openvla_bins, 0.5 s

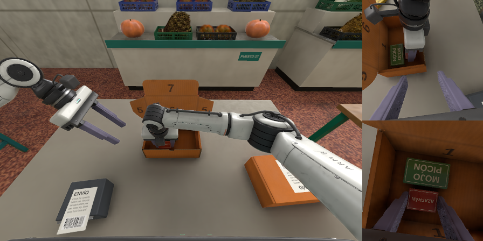R -77 113 601, 0 47 88, 100 -1 1, 60. L -225 41 454, 52 57 64, 0 74 -67, 64. Base. Head 0 48. Camera 554, 0 -67 -74

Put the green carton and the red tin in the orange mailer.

128 134 134 129 129 128 150 128 128 128 128 128 128 127 128 128 128 128 128
